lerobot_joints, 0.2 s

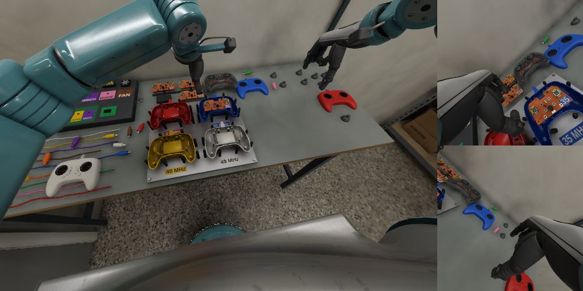R joints 95 77 -64 118 72 -77 41, 531 -360 141, 0 0 -100, 100 0 0, 56, tips 15 -1 124, 15 95 126, 6 44 74. L joints 101 7 -76 84 54 -94 72, 592 -25 98, -10 0 -99, -99 0 10, 28, tips 16 -17 106, 16 -77 107, 6 -43 74. Torso joints 166. Base. Camera 199 -13 401, 50 -10 -86, -19 -98 0
{"right_j1.pos": 95.1, "right_j2.pos": 77.5, "right_j3.pos": -63.7, "right_j4.pos": 118.2, "right_j5.pos": 72.0, "right_j6.pos": -76.8, "right_j7.pos": 40.5, "right_grip.pos": 58, "right_thumb_x.pos": 15.2, "right_thumb_y.pos": -1.2, "right_thumb_z.pos": 124.4, "right_index_x.pos": 15.2, "right_index_y.pos": 95.1, "right_index_z.pos": 125.6, "right_middle_x.pos": 6.4, "right_middle_y.pos": 43.6, "right_middle_z.pos": 74.1, "left_j1.pos": 100.5, "left_j2.pos": 6.7, "left_j3.pos": -75.8, "left_j4.pos": 84.4, "left_j5.pos": 53.7, "left_j6.pos": -94.2, "left_j7.pos": 71.9, "left_grip.pos": 29, "left_thumb_x.pos": 16.0, "left_thumb_y.pos": -17.2, "left_thumb_z.pos": 106.5, "left_index_x.pos": 16.1, "left_index_y.pos": -76.5, "left_index_z.pos": 107.4, "left_middle_x.pos": 6.1, "left_middle_y.pos": -43.3, "left_middle_z.pos": 74.1, "t1.pos": 166.2, "forward.pos": 0.0, "left.pos": 0.0, "turn_left.pos": 0.0}

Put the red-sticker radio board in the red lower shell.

{"right_j1.pos": 95.1, "right_j2.pos": 77.4, "right_j3.pos": -63.7, "right_j4.pos": 118.2, "right_j5.pos": 72.0, "right_j6.pos": -76.9, "right_j7.pos": 40.5, "right_grip.pos": 58, "right_thumb_x.pos": 15.2, "right_thumb_y.pos": -1.6, "right_thumb_z.pos": 124.3, "right_index_x.pos": 15.2, "right_index_y.pos": 95.2, "right_index_z.pos": 125.5, "right_middle_x.pos": 6.4, "right_middle_y.pos": 43.6, "right_middle_z.pos": 74.2, "left_j1.pos": 100.2, "left_j2.pos": 10.9, "left_j3.pos": -75.3, "left_j4.pos": 80.7, "left_j5.pos": 52.6, "left_j6.pos": -89.7, "left_j7.pos": 65.1, "left_grip.pos": 29, "left_thumb_x.pos": 15.6, "left_thumb_y.pos": -16.8, "left_thumb_z.pos": 106.5, "left_index_x.pos": 16.0, "left_index_y.pos": -77.2, "left_index_z.pos": 107.9, "left_middle_x.pos": 6.2, "left_middle_y.pos": -43.3, "left_middle_z.pos": 73.6, "t1.pos": 166.2, "forward.pos": 0.0, "left.pos": 0.0, "turn_left.pos": 0.0}
